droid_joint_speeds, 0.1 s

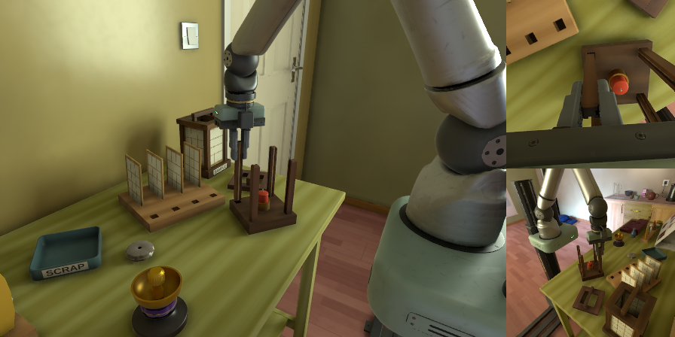R joints -28 29 -38 114 25 45 12, 498 -20 161, 0 0 -100, -59 -81 0, 15. Torso joints 524. Base. Camera 122 605 442, 43 -81 -40, -87 -49 4

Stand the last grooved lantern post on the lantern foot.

[0.02, 0.01, 0.01, 0.01, 0.01, -0.03, -0.02, 1.00, 0.000, 0.000, 0.000, 0.00]
